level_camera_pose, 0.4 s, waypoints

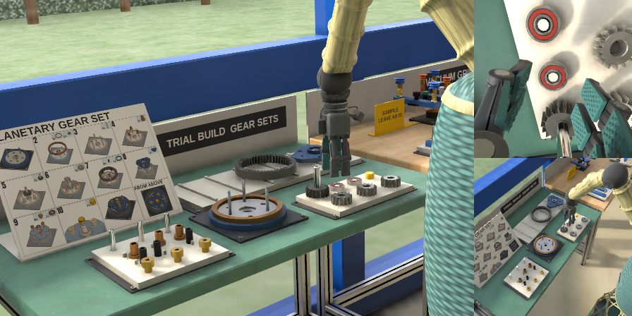R 225 534 1699, -1 100 0, 18 0 -98, 56. Camera 615, -2 28 96, 100 6 0
R556634675499600500518500402056

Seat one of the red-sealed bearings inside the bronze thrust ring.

R557644675500600500518500402056
